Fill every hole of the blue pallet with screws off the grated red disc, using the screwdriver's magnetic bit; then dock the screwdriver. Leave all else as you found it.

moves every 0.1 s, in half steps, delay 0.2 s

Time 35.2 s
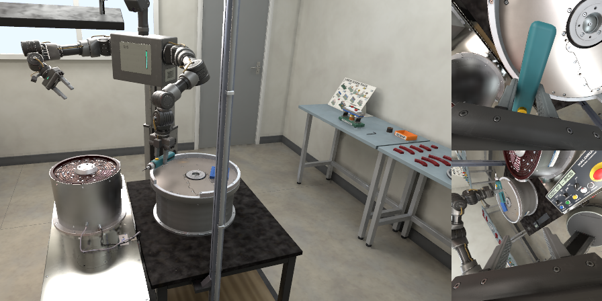C523 R310620677575564483437577514060e241584749 L434678614494600497587504451033e471579659

L448484514486576504500
L446482514486574504500
L443480516484574503500e484478497
L441480516484574503500e482476495
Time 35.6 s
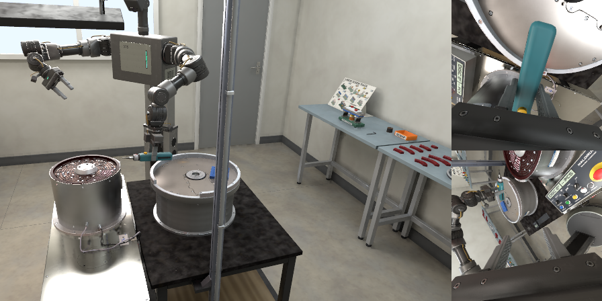C523 R310620677575564483437577514060e241583749 L423675617488599493545500411033e470575659

L439480518482576503500e484480497
L437480518482574505500e484482497
L437480520480574505500e484482497
L433476520478574505500e488496496
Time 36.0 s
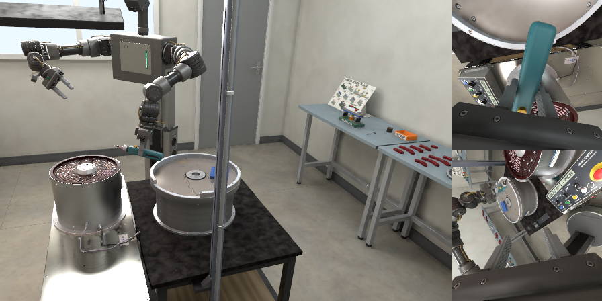C523 R310620677575564483437577514060e241584749 L410671620481598490490488401033e466571658

L433478524478574505500
L433478526478572505500
L429474528476574505500
L427474532474572505500
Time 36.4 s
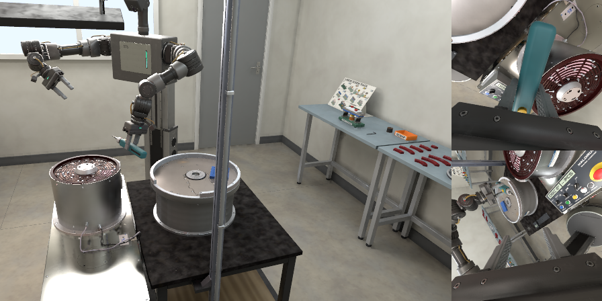C523 R310620677575564483437577514060e241583749 L396667624472595488441473424033e463569657

L427474534472572507500e474480497
L427474538472572507500e472484497
L429472540472572507500e478500497
L429472542472570509500
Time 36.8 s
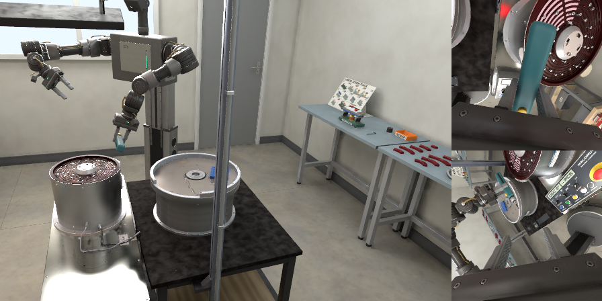C523 R310620677575564483437577514060e241583749 L380662631462592488412460473033e457566656

L432472546472570509500
L432472550470570509500
L432470552468570509500
L432470556466570509500
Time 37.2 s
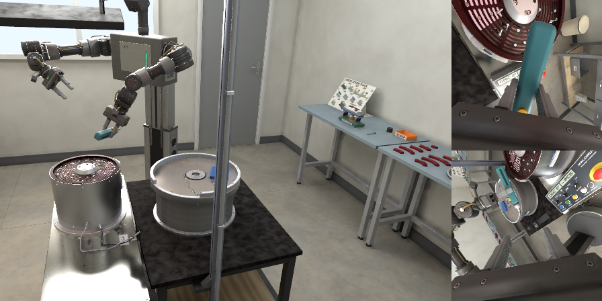C523 R310620677575564483437577514060e241583749 L364656640452587493415456530033e451565655

L436470556466568511500e460480501
L438472562466570513500e460482501
L444474562466568511500e458484503
L446474562466566513500e454482506
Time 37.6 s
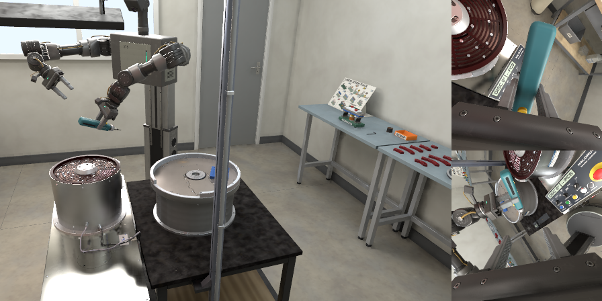C523 R310620677575564483437577514060e241583749 L349650651444583499448465578033e443561655

L450476562468564513500e460484505
L454476558470560513500
L466482547474548511500
L477488533482532507500
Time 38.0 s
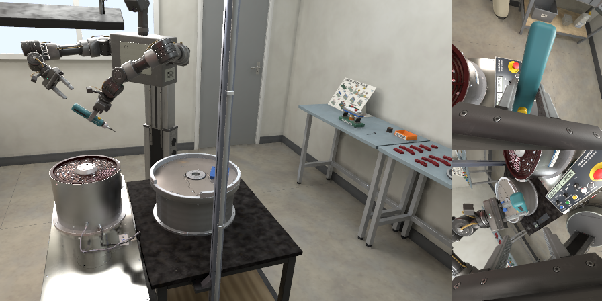C523 R310620677575564483437577514060e241583749 L337645664439578509495486599033e434558656

L491492516492516504500
hold
L502498500500500500500
hold
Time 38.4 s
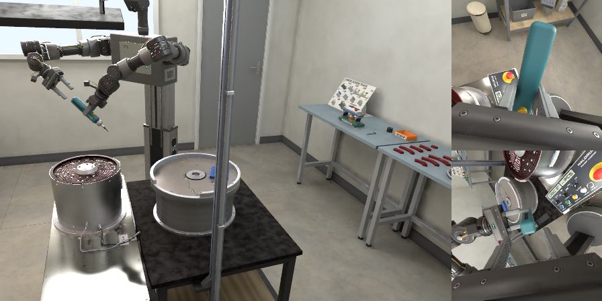C523 R309620677575564483438577514060e241583749 L331643672437577514522500598033e428556657

hold
B500500505
B500500514
B499500524
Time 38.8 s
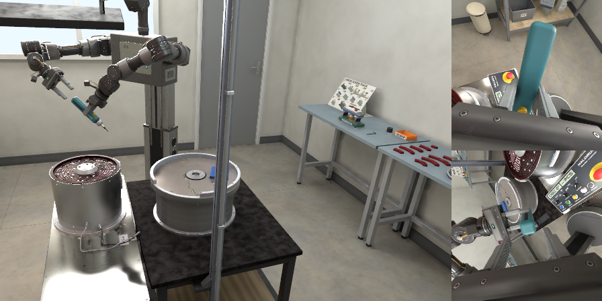C523 R310620677575564483437577514060e241583749 L331643672437577514522500598033e428556657

L506498498 B499500534
L508498498 B499500543
R506498500 B498500551
B498500557
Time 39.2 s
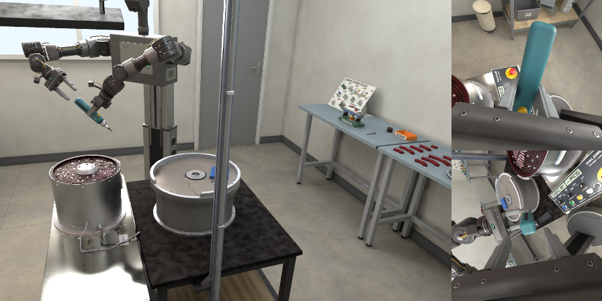C523 R317620672576564488437577510060e244583740 L339643669437577510516500599033e437556660

L502498502 B498500565
R502500500 B498500571
R504500500 B497500574
B497500578
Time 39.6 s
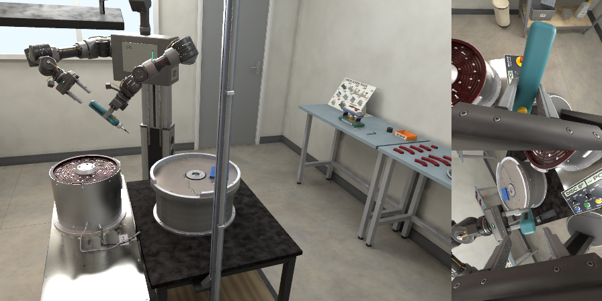C523 R339620663577564501436577499060e256583716 L362643663436577499498500600033e460556671

B497500580
B498500580
B498500580
L500498502 B497500578
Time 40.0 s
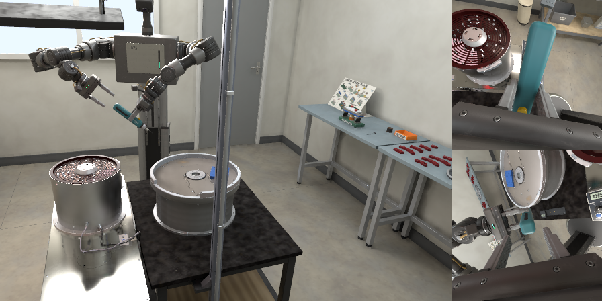C523 R371620656574564519438577484060e277583689 L393643661438577484475500597033e486556692

B497500575
B498500572
B498500566
B498500559
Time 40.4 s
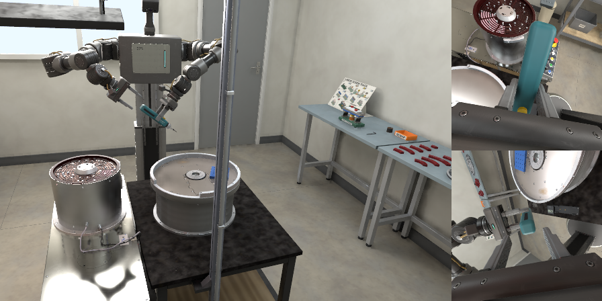C523 R403620657568564536443577470060e305583666 L423643667443577470453500588033e506556719

B498500552
L496498500 B499500544
B499500534
R496500498 B499500526
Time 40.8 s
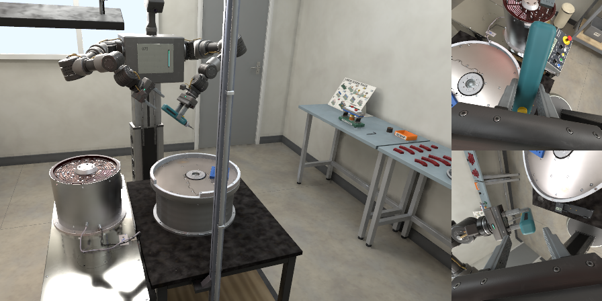C523 R428620663560564548450577460060e329583654 L446643677450577460437500578033e518556743

B499500516
R494498500 L496498498 B500500507
B500500505
R496500498 B501500513
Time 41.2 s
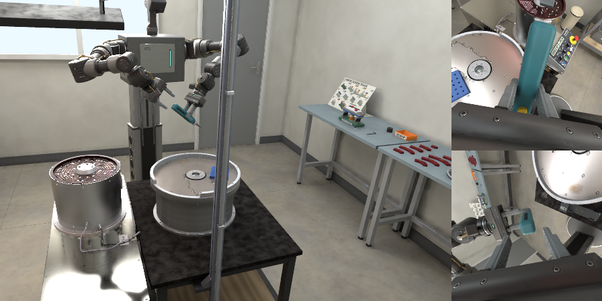C523 R439620667556564553453577456060e341583650 L455643683453577456431500573033e521556755

B502500524
R506500504 L506498504 B503500533
B503500542
B504500551
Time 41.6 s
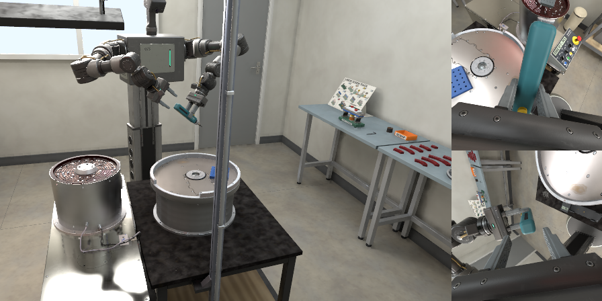C523 R442620668554564555455577454060e346583648 L458643684455577454428500570033e523556759

B505500557
R500498502 B505500564
L500498502 B505500570
B506500574
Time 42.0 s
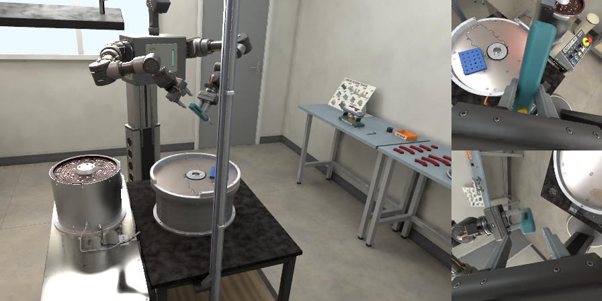C523 R463620677545564562462577448060e370584642 L476643695462577448419500558033e528556778

R502500504 B506500578
B506501580
B507501581
B507501580
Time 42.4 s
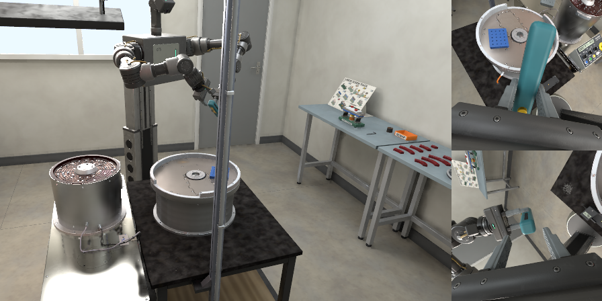C523 R489620695530564571475577441060e406583640 L498643716475577441408500539033e530556808

B506501578
B506501576
B506501571
B505500565
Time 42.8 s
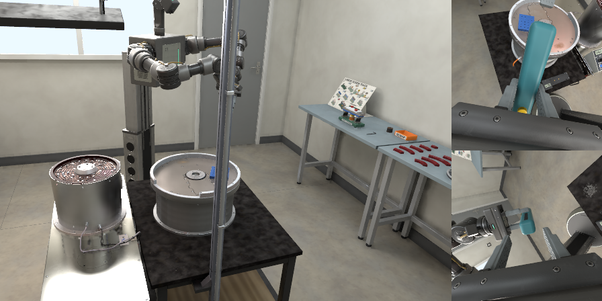C523 R512620720512564576490577437060e444584647 L515643743490577437401500516033e524556840

B504500560
B504500553
L496496498 B504500545
R498498496 B503500536
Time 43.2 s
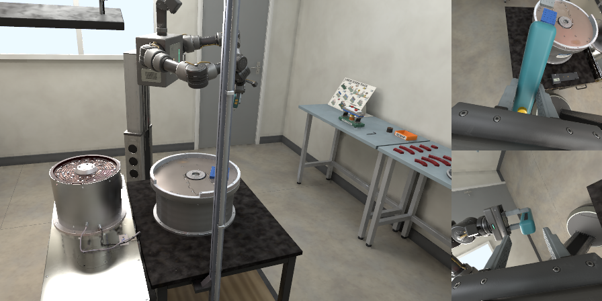C523 R526620745496564577503577436060e474584660 L525643768503577436400500495033e513556865

L500498496 B502500527
B501500517
R496500496 L498498496 B500500508
hold
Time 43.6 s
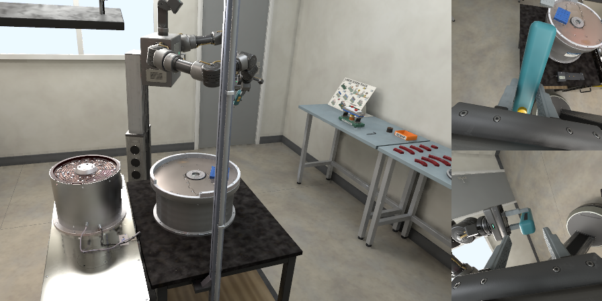C523 R531620760488564576510577437060e490583670 L528643783510577437401500484033e505556878

R498498496
hold
hold
L500498502
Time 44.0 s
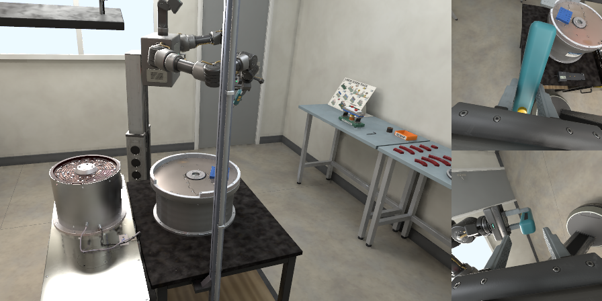C523 R531620762487564576511577437060e492583671 L527643784511577437402500482033e504556879

hold
hold
R496512512
R495526530
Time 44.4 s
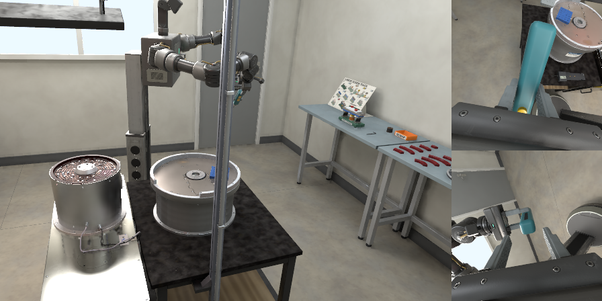C523 R531620762487564576511577437060e492583671 L528643784511577437402500483033e504556879

R492542548
R490550562
R490550558
R492540548
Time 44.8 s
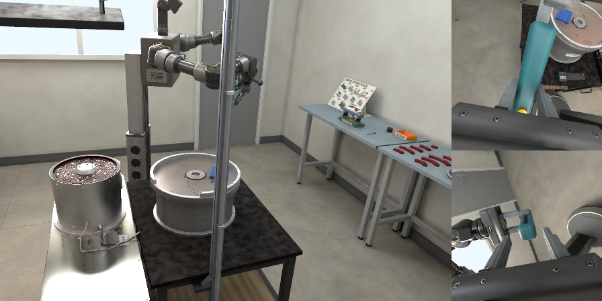C523 R530625767487564576511577437060e493587674 L528643784511577437402500483033e504556879

R493530536
R493524526
R496512514
hold
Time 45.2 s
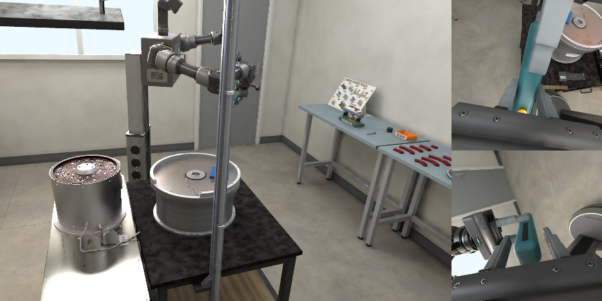C523 R529634778486564575511577437060e495594680 L528643784511577437402500483033e504556879

hold
R500500500500500500460
R500500500500500500460
R498500500500500500460
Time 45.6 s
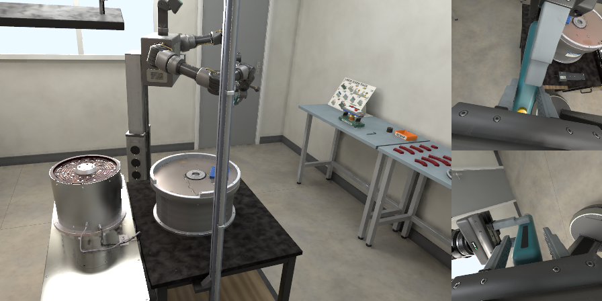C523 R528636780487564576511577437060e496595682 L528643784511577437402500483033e504556879

R498500500500500500460
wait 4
L500500500500500500526
hold
hold
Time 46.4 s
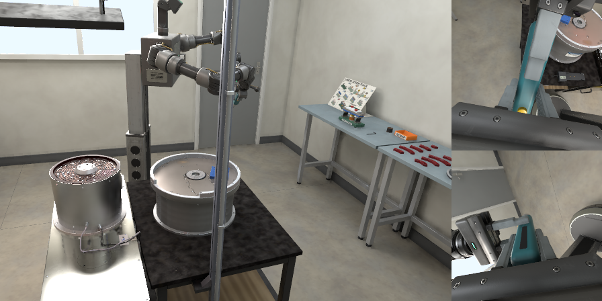C523 R528636780487564575511577437034e496596682 L528643784511577437402500483033e504556879

hold
R500496500
hold
L498494504
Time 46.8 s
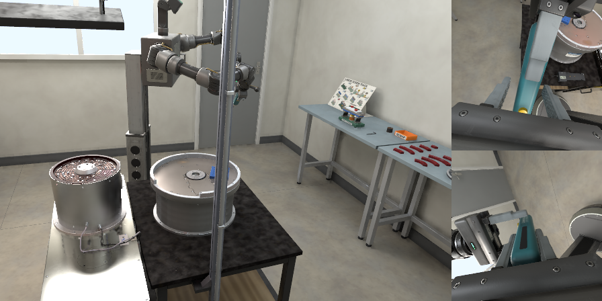C523 R528637780487564575511576436034e496596682 L528643784511577437402500483059e504556879

L496482514
L493466528
L491452540
R492500492502500500500 L490442548
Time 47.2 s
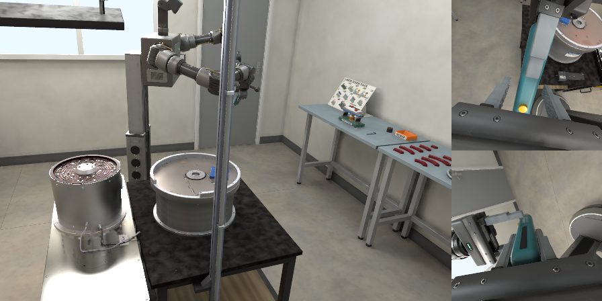C523 R528636780487564575511577437034e496595682 L527640786511577437402500483059e503555881

R481502473504500500500 L490438550
R468508445506500500500 L491446542
R453512420508502500500 L493458530
R441516402510502502500e421514403 L495476516e484478515
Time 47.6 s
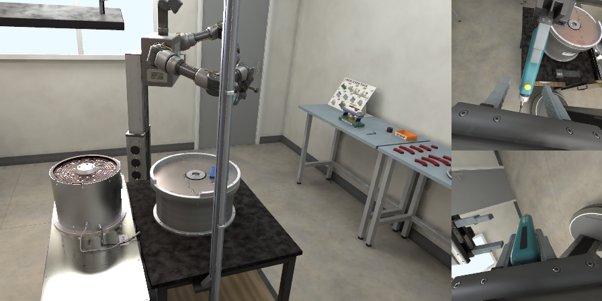C523 R526637776487563576511577438034e494597679 L526628797511576436402500482059e497547891

R434518394510504502500
R432518390508506502500
R432518394506506500500
R430516396506506500500
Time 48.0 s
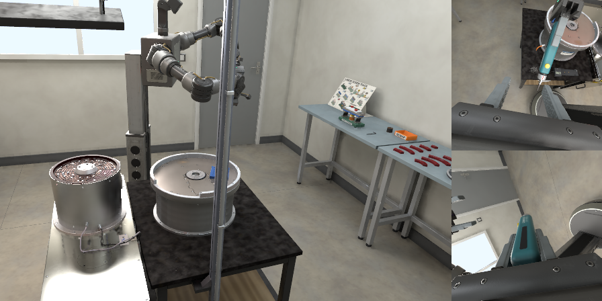C523 R513641755489558580509581442034e478600659 L525624799511577437401500483059e494542895

R431514398504508500500
R428514396502512500500
R426514396502512500500
R424512397500512498500
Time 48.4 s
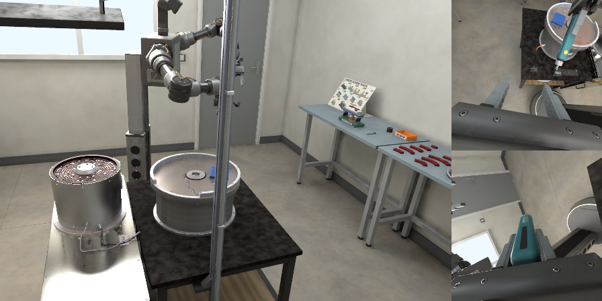C523 R499645732494556583506583444034e453597641 L525624800511577437402500483059e494542895

R423510399498514498500
R421508401496516500500
R419506403494516500500
R419502405490514498500e410410503
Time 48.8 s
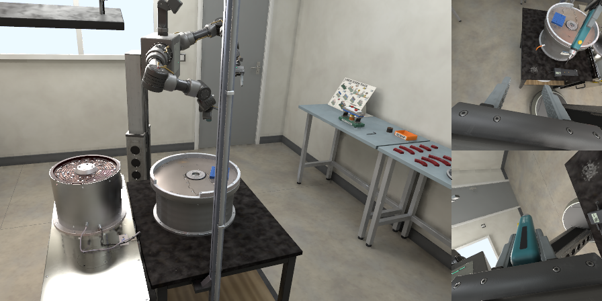C523 R483647709504557582501582443034e427584631 L525624799511577437401500483059e494542895

R417500403488514500500e412412509
R417498403488516500500
R415496403484516501500
R415490405482514501500
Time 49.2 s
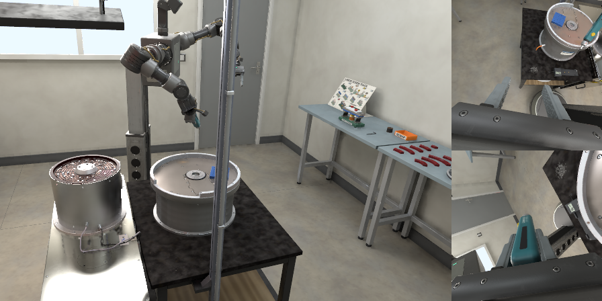C523 R465648688513563577494578437034e406564630 L525624800511577437402500483059e494542895

R413486405480514503500
R415484405478514503500
R413482405476512505500
R413478407474510505500
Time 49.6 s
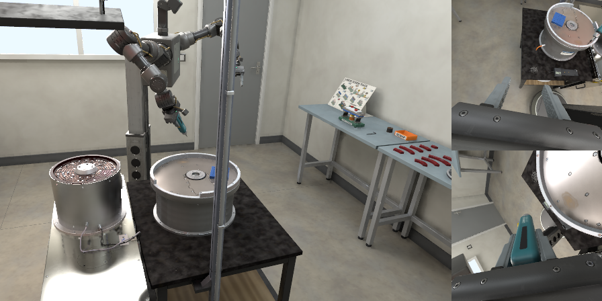C523 R446646666521573565486568428034e392546637 L525624799511577437402500483059e494542895

R413474403472508507500
R411472405472506509500
R411470407470506511500
R411468407470504511500
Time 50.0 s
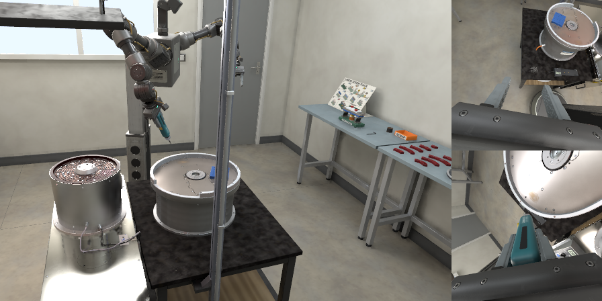C523 R427641645522585547478552417034e383532645 L525624799511577437402500483059e494542895

R409468407470504513500
R407466407468502515500
R405468407469500517500
R407472409471500519500
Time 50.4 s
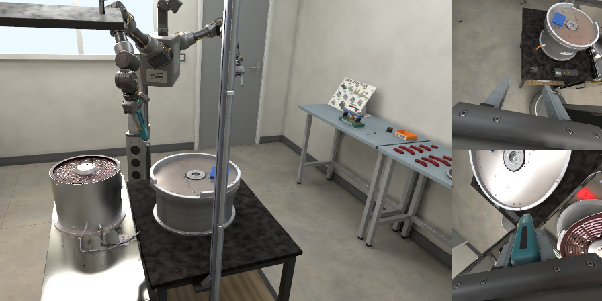C523 R408634624516595526472530409034e380522652 L525624800511577437402500483059e494542895

R411480413471500519500
R428496428476500515500
R457522459486500508500
R481530483494500504500
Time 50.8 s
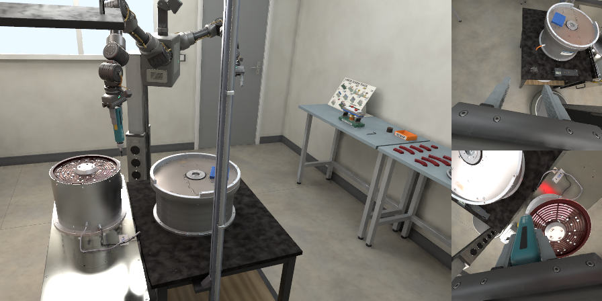C523 R388629605503600504470505405034e381518655 L525624800511577437402500483059e494542895

R496518494
hold
hold
hold
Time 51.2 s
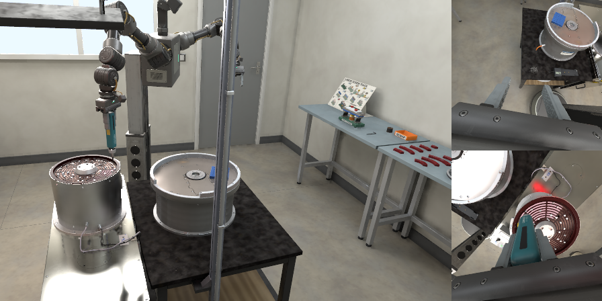C523 R384634601500600500470500405034e381522653 L525624799511577437402500483059e494542895

hold
hold
L498498502
hold
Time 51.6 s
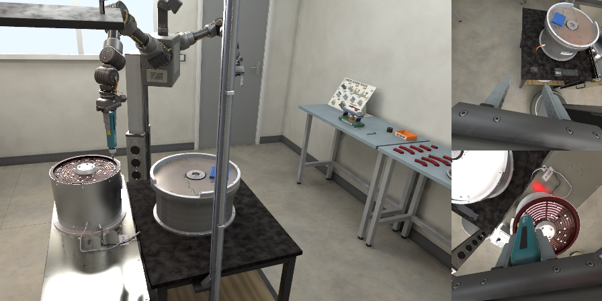C523 R384634601500600500470500405034e381522653 L525624800511577437402500483059e494542895

hold
hold
R506512502
R510526502
R508530502
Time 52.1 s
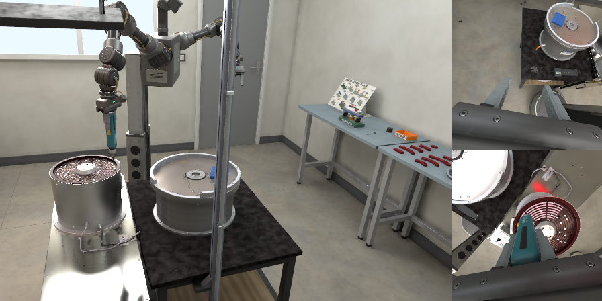C523 R384634601500600500470500405034e381522653 L525623800511577437402500483059e493542896

R502522500
R500516500
R500510502
R500498502
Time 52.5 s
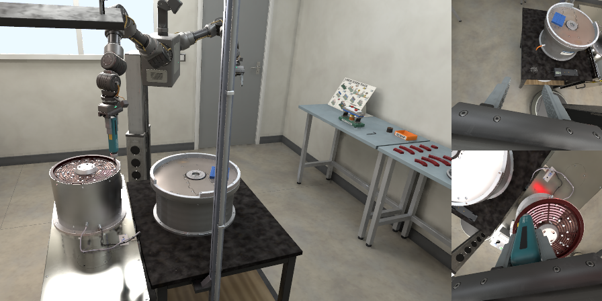C523 R386640601500600500470500405034e381526650 L525624800511577437402500483059e493542896

R500488502
R500468500
R506450504
R538448513
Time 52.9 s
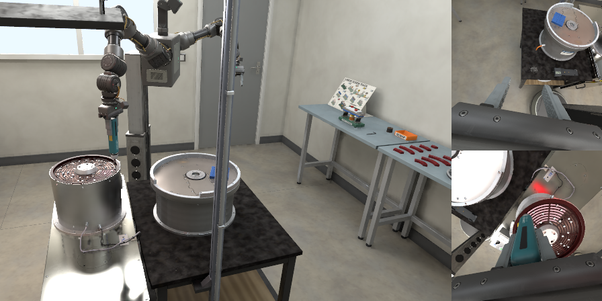C523 R386640601500600500470500405034e381526650 L525624800511577437402500483059e493542896

R575458521
R599474529
R607490528
R609500528e544490491
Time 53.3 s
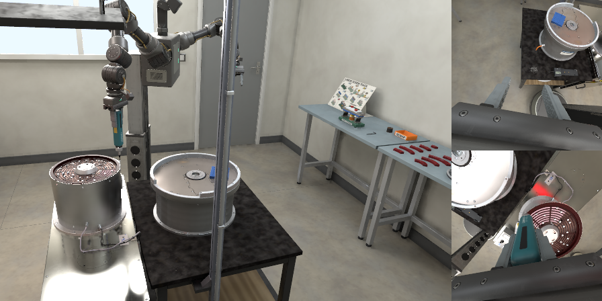C523 R394631603500600500470500405034e384519653 L524623800511577437402500483059e493542896

R607500526 L500500498
R607498528
R607498530
R609498532
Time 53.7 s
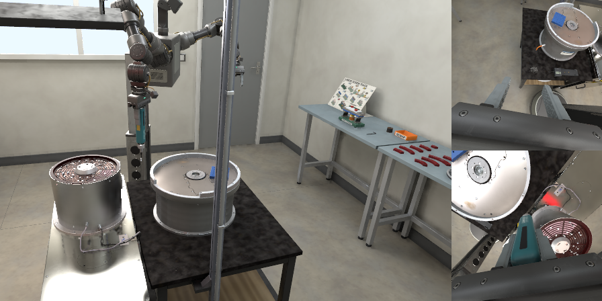C523 R417630610500600500470500405034e393516652 L525624800511577437402500483059e494542896

R609498530
R607498532
R603498535e562508490
R603498541
